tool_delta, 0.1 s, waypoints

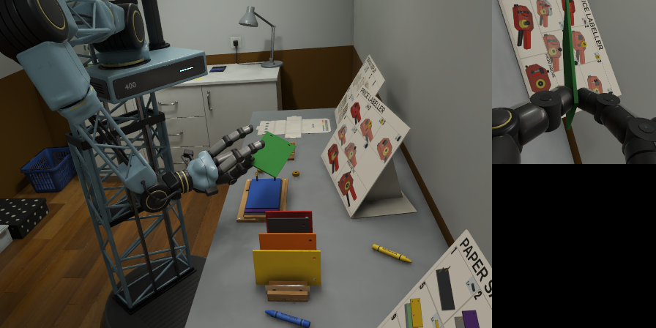R -45 511 1043, 86 3 50, 24 -90 -36, 0, tips 0 -11 174, 30 95 176, 0 9 177, -30 94 176. Camera 704, -4 44 90, 100 9 0

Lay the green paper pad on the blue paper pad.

R509435513508528462501t500522489i500501500m500466479r500501500
